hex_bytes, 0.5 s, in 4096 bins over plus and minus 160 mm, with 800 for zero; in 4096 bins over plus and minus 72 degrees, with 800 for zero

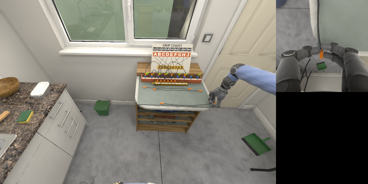R 646 830 636, 0 100 1, 9 -1 100, 3, tips 0 -16 158, 15 5 159, -15 14 160. Base. Camera 1713, 0 73 68, 100 1 0

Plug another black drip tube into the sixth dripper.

880AD77286AD945975FFF8008267F68007EF7F88007E47F3800800800
